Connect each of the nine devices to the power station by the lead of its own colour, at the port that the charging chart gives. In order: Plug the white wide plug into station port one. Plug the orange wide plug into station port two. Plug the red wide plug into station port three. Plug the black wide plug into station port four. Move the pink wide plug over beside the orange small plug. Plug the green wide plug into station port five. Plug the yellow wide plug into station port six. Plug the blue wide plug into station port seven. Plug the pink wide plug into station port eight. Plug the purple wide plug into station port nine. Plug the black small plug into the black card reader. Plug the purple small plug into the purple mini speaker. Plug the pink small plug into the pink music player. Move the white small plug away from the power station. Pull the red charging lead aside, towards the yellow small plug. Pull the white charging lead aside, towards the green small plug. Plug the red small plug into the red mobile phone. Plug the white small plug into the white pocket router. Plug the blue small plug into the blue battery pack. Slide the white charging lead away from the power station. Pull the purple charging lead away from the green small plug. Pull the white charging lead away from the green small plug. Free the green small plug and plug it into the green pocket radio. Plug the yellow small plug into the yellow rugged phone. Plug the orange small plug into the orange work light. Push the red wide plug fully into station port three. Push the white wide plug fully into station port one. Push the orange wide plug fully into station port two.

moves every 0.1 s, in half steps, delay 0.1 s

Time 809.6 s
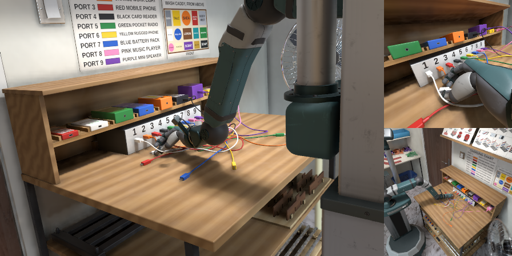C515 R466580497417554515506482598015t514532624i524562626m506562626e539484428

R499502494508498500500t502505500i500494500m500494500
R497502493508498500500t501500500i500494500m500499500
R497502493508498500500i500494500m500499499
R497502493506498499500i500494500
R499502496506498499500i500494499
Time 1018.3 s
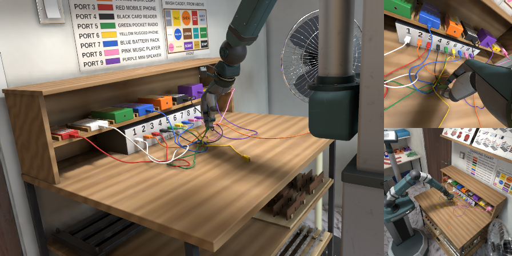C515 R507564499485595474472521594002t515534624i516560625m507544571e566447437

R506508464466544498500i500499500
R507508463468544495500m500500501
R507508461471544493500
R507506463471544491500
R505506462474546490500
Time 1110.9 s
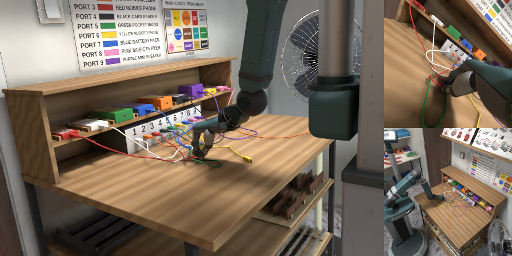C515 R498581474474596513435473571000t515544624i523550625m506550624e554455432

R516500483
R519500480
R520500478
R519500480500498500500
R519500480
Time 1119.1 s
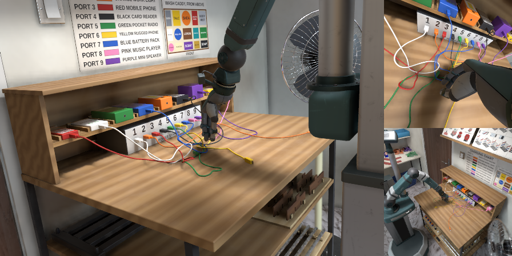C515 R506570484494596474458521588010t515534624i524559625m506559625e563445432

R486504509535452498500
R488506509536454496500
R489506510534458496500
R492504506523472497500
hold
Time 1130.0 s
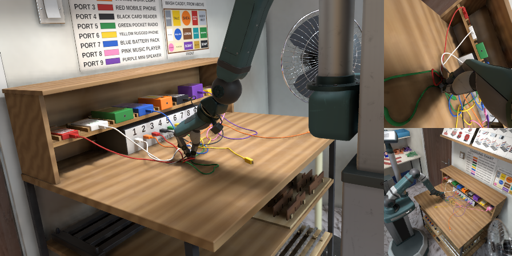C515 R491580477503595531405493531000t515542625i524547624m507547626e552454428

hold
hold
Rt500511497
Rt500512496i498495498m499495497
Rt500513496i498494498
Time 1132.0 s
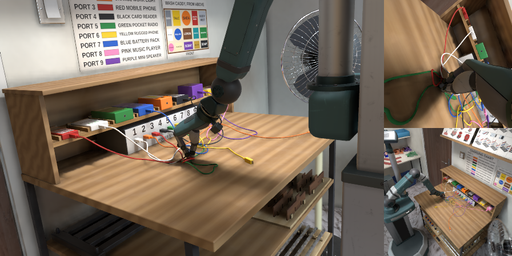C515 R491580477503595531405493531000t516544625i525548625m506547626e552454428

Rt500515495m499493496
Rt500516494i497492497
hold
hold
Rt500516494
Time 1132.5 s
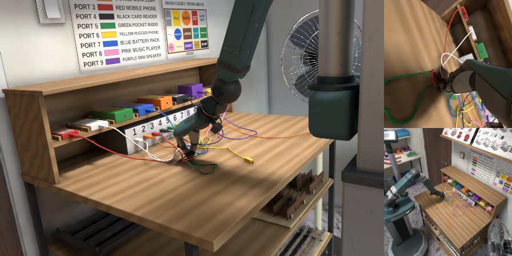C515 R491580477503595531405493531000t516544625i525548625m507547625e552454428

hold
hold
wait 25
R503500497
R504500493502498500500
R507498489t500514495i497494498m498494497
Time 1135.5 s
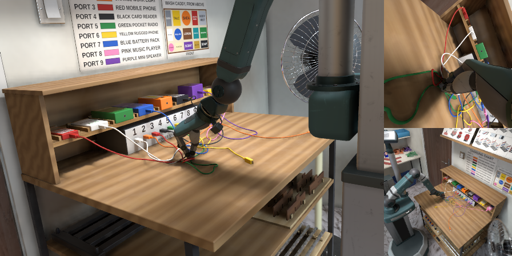C515 R491580477503595531405492531000t516544625i525548625m507547625e552454428

R509498486t499510497i497496498m498496498
R511496486t500511496i497495498
R511496486t500513496i497494498m499495497
R514498485t501514495i498494498m500494497
R513498487t501516494i497493497m500494496
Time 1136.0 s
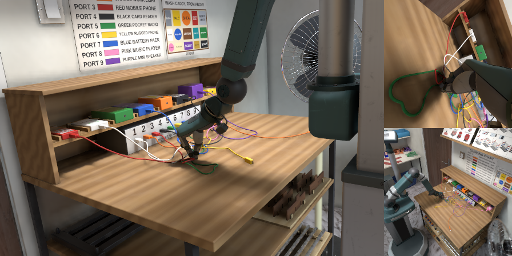C515 R494579473502595532405492530000t515544625i524548625m506547626e552452427

R513498489t501516494i497492497
R508498492
hold
hold
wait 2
R502500500500500500500
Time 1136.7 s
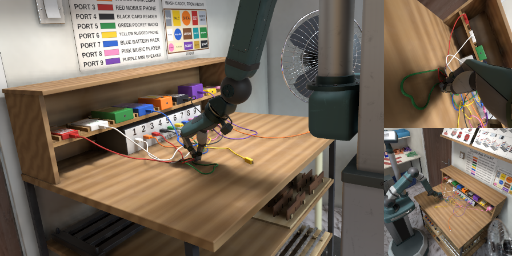C515 R496579471502595532405492530000t516544625i525548625m507546625e553450426

hold
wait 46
R508488502491510502500t500515494i497493497
R518476504483520504500t500508497i499498499m500500499
R521472507479526503500t499495499i499506500m500509500
R523472507479528503500t499488499i499512500m500514500
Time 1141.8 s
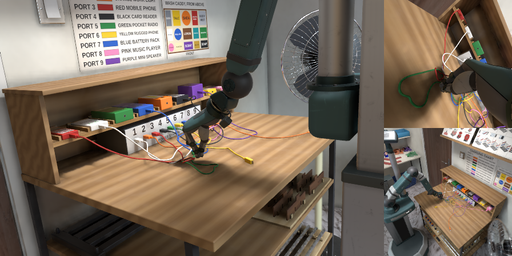C515 R499575472503598522409494541000t516543625i525550626m507548625e556447426

R523474507479528503500i500512501m500513501
R521476507481526504500i500510500m499509501
R513484505489516504500
R505494503496506501500
Rm500501500
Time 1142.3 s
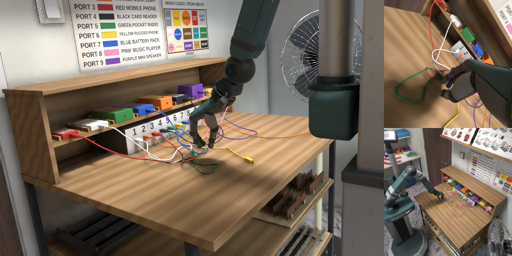C515 R503571472503600508418498557015t515532624i524562625m506562625e560442426

hold
Ri500499500m500499500
R496502501504494499500t500504499i500498499m500497499
R489506502509488498500t500503500i500497500m500497500
R481512502513482497500t500504499i500498499m500498499
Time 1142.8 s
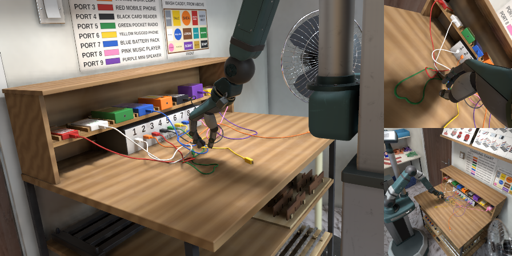C515 R502571473503599510416497555013t515533624i524561625m506561625e560442426

R477516501517478496500t501507498i499497499m500497498
R475516502521474497500t500499500i499500500m500499500
R475516502521476497500t500503499i500499500m500498499
R477518503517480496500t500506498i500497499m500496499
R481520502513484497500t501509498i500496499
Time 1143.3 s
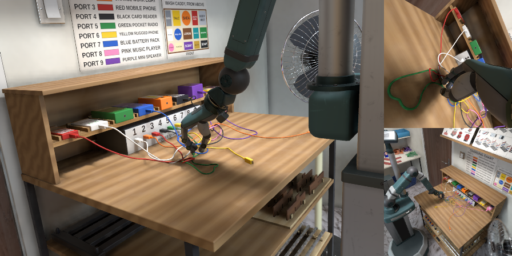C515 R496575474503596528406493535004t515539622i523558624m506557624e555448427

R485522503t501507498
R489522502502496500500t500494502i500503501m500503501
R492518500t499490503m500505502
R494512501i501503501
R498506500
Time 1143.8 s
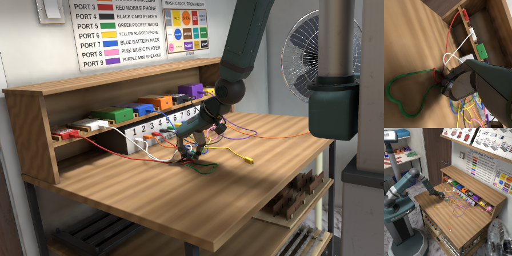C515 R493580475503595531405493530006t516537623i523558624m506558624e552453428

R500502500i501501501
R500502500500500500500i500501501
R500502500t500504500i500497501m500496500
hold
Ri500496500m500496500
Rt500504500i500494500m500496500
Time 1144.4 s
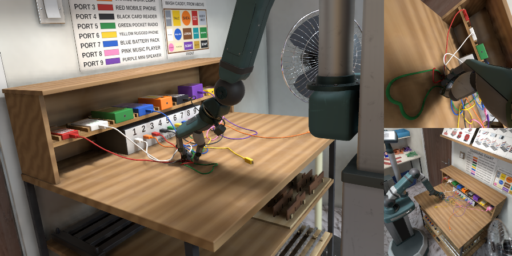C515 R492580475502595532405492530004t515537624i524556626m506556625e552453428

Rm500496500
Rt500503500i500493499m500496500
Rt500504500i500493498m500496500
Rt500504500m500496500
Rt500505500m500495500
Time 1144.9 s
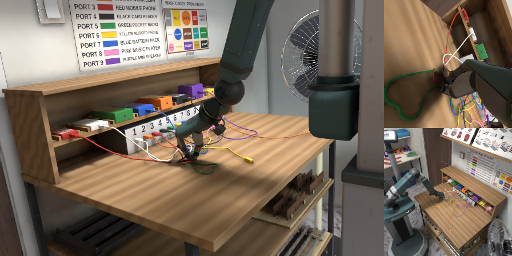C515 R492580475502595532405492531000t515541625i525550625m506551625e552453428

Rt500506500i499497499
hold
Rt500506497i498497499m500497498
Rt501513496i497494498m499493497
Rt501517494i497491497m499491495
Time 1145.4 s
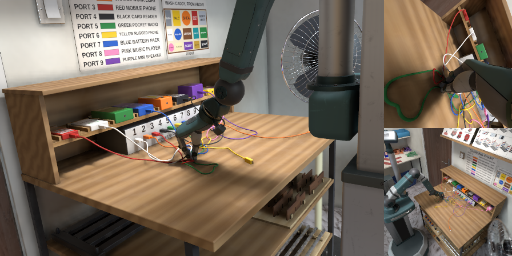C515 R492580475502595532405492531000t515542626i525549625m507549627e552453428

R505504497t501517494
R508502494
R511502488t501517494
R513504487
R516504485500498498500
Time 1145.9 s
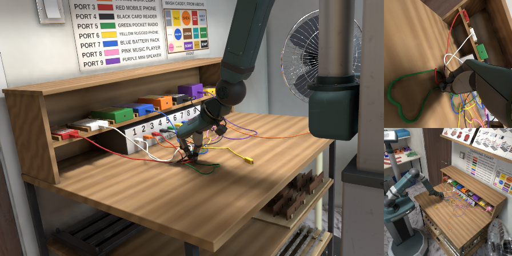C515 R494580473502595531405492530000t516543625i525548625m507548626e552452427

R516504485
R518504486
R519504488
R521504490500502500500
R520504492
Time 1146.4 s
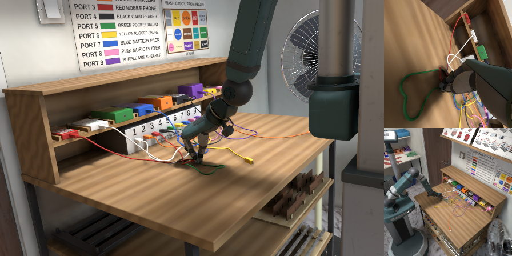C515 R497580470502595532405492530000t516543625i525548625m507548626e553451427

R516504493
R512504494
R509504498
hold
hold
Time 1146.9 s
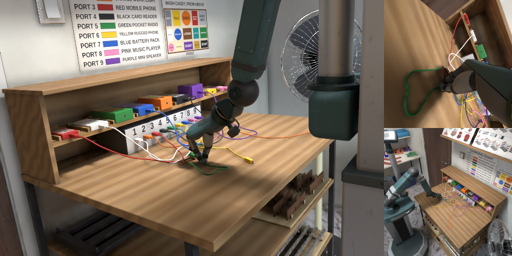C515 R500580469502595532405492530000t516543625i525548625m507548626e554450427

hold
R509504496
R516504493
R525504489498502500500
R531504489
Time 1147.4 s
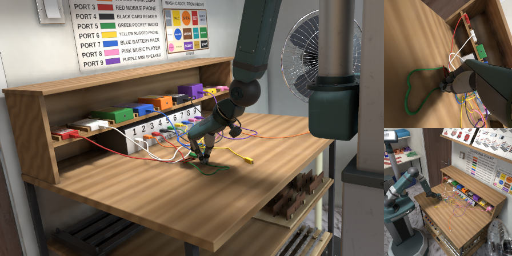C515 R501580469502595532405492530000t516544625i525548625m507549626e554449427

R535504490500502498500
R537504492500502498500
R536504496500504500500
R537504498498506500500
R539504501499506498500
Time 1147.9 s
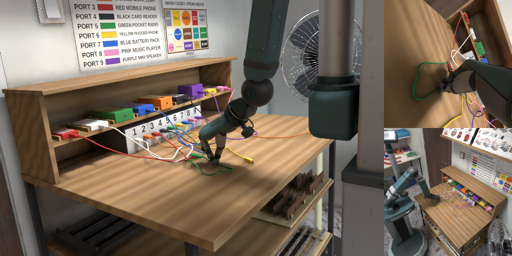C515 R509580466503595532406492533000t516544625i525548625m507549626e556447427

R538504503500504498500
R532504503500504498500
R524504504
R514504501
R508504500500502500500
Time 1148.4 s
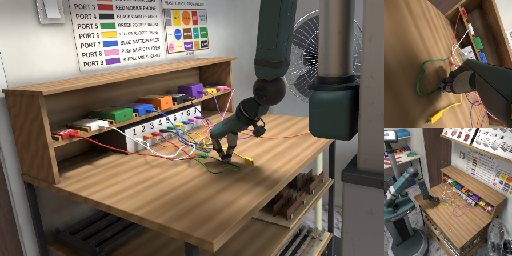C515 R517580467504595532407492536000t516544625i525548625m507549626e559446428

hold
hold
hold
hold
hold
hold
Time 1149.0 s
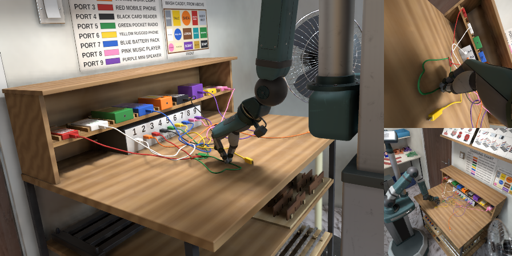C515 R517580467504595532407492537000t516544625i525548625m507549626e559446428

hold
hold
hold
hold
hold
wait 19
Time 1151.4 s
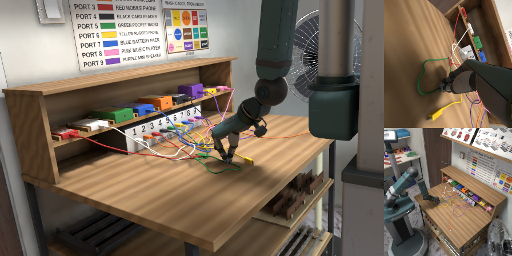C515 R517580467504595532407492537000t516544625i525548625m507549626e559446428

hold
hold
hold
hold
hold
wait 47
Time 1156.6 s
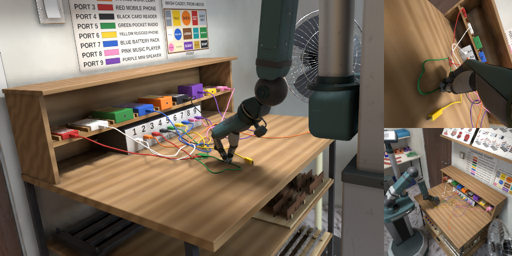C515 R517580467504595532407492537000t516544625i525548625m507549626e559446428

hold
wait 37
R507504504
R510504509500502498500
R515504514499504498500
R519504517498506500500
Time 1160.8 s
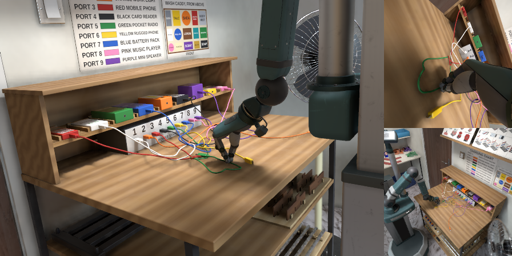C515 R518580468505595531408492538000t516544625i525548625m507549626e560446429

R520504519500506500500
R518504521500506500500
R517504524500506498500
R514504526500506498500
R511504521
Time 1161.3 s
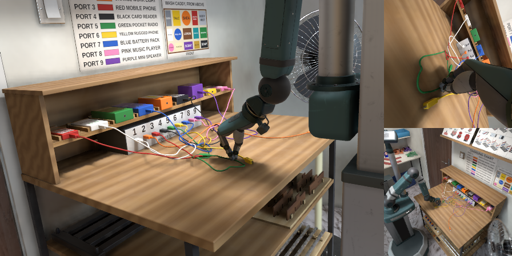C515 R522580473506595531410492543000t516544625i525548625m507549626e562446432

R509504514
R506504510500502500500
hold
hold
hold
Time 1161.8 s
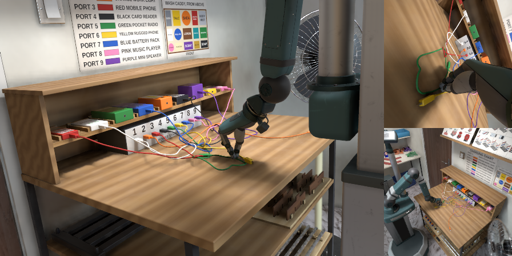C515 R523580474507595531411492544000t516544625i525548625m507549626e562446432

hold
hold
hold
hold
hold
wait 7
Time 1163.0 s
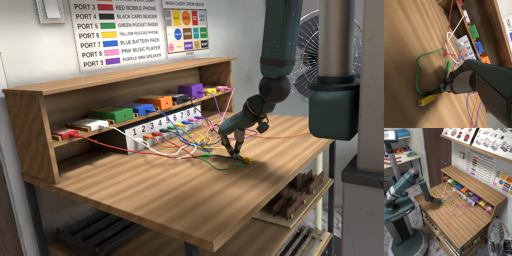C515 R523580475507595531411492544000t516544625i525548625m507549626e562446432

hold
hold
R503502503
R503494503t501513495i497495498m498494496
R502484500t500507497i498498499m499497497
R499466498500498500500t500489499i499511500m499512499
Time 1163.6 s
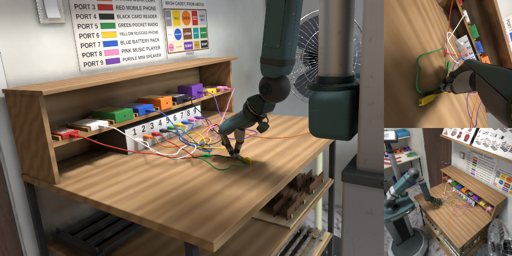C515 R523579475507595531411492544000t515544625i525548625m507549626e563445432

R495454495t500484500i500514501m501516501
R493456494500498500500t500485500i500514501m500513501
R495466497i500510500m500508500
R497482497
hold
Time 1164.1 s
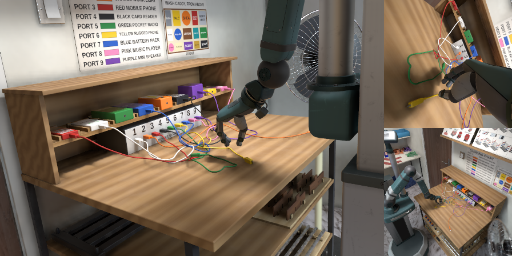C515 R522570474507595531410492543020t515529625i524564626m507564626e567438427

hold
hold
R500492500t500501500i500499500m500499500
R500484500
R500480500
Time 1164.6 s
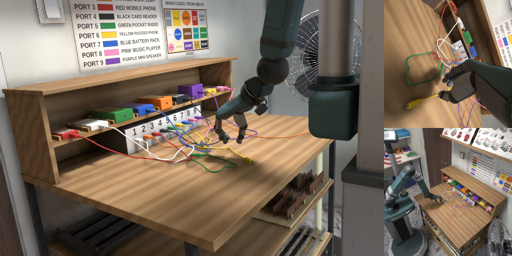C515 R521568474507595531410492543021t515529625i524564625m507565625e567437426

R500484500
R500490500
hold
hold
hold
B496500500
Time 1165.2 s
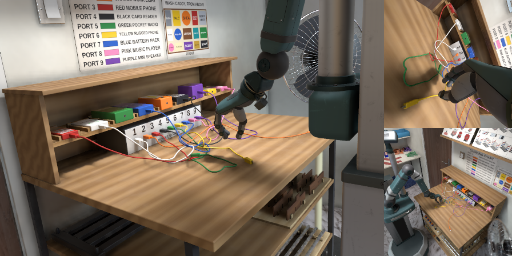C515 R521566473507595531410492543020t515529625i524564625m507564625e569435425

B485500500
B469500501
B454500501
R499498498 B445500501
B443500501
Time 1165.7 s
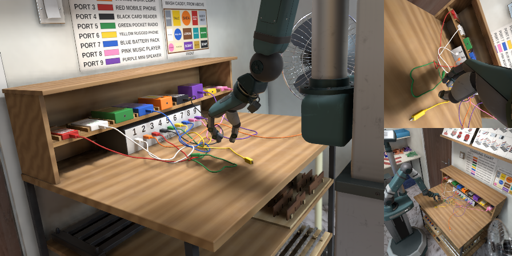C515 R512566462506595531410492543020t515529625i524564625m507564625e558435411

B448500501
B458500501
B472500501
hold
hold
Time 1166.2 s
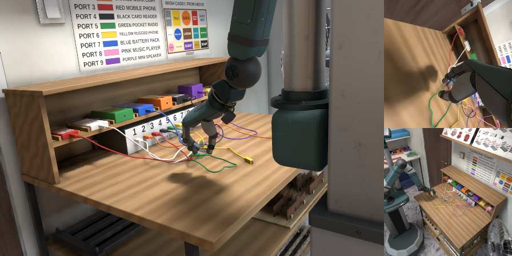C515 R499566445507595531410492542020t515529625i524564625m507564625e546435396

hold
hold
hold
hold
R501500502500502502500
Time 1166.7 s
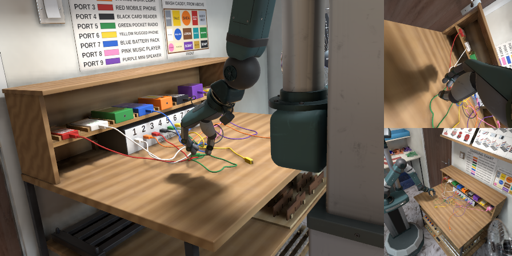C515 R499566445506595531410492542020t515529625i524564625m507564625e547435396

R503498507498508508500
R507496516498518516500
R512494529496530528500
R514494538495538540500
R517496543494542544500
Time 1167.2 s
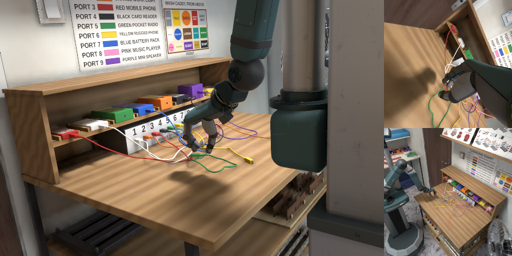C515 R500565449497596528420481557020t515529625i524564625m507564625e548437400

R518500545495540546500
R520506546495538548500
R520508546494536550500
R520512546496536552500
R523514544496532552500
